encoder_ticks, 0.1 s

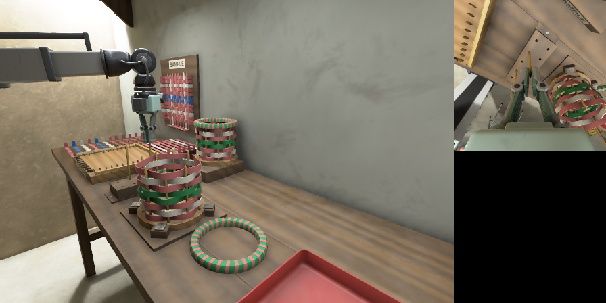R joints 17 94 95 95 0 -94 -53, 671 -185 159, 0 0 -100, 59 -81 0, 4. Torso joints 649. Base. Camera 364 -893 327, 65 71 -28, 74 -67 0
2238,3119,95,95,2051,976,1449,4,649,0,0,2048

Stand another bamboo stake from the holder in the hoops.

2243,3171,98,98,2050,926,1444,0,649,0,0,2048
